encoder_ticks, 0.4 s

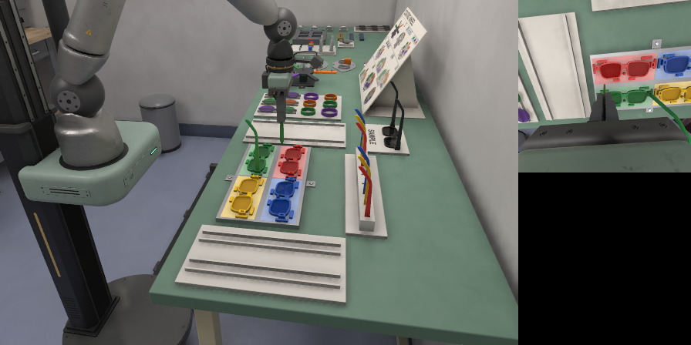R joints -11 23 9 109 -5 48 22, 494 150 113, 1 0 -100, 0 -100 0, 3. Torso joints 481. Camera 622 -803 522, -17 84 -51, 98 18 -3
1928,2309,2155,3288,1991,2592,2304,3,481

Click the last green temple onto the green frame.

1908,2294,2162,3316,1995,2585,2332,0,481
